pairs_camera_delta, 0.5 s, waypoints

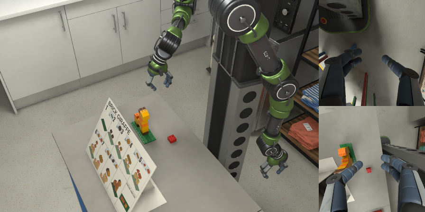R 4 -95 1519, 11 64 76, 91 -37 18, 42, tips 0 -30 146, 12 29 147, -12 29 147. L 537 319 1560, 3 73 68, 98 -16 12, 46, tips 0 32 145, 12 -31 147, -12 -31 147. Base. Camera 1985, -2 -73 -68

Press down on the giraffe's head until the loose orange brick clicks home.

R: position x=-64 y=+49 z=-53 rotation rx=-4.9 ry=-4.5 rz=+1.1 grip=-37 thumb thumb_x=+0 thumb_y=+18 thumb_z=-2 index index_x=+0 index_y=-17 index_z=-1 middle middle_x=+0 middle_y=-16 middle_z=-1 | L: position x=+0 y=+0 z=+0 rotation rx=+0.1 ry=+0.0 rz=+0.0 grip=-1 thumb thumb_x=+0 thumb_y=+0 thumb_z=+0 index index_x=+0 index_y=+0 index_z=+0 middle middle_x=+0 middle_y=+0 middle_z=+0
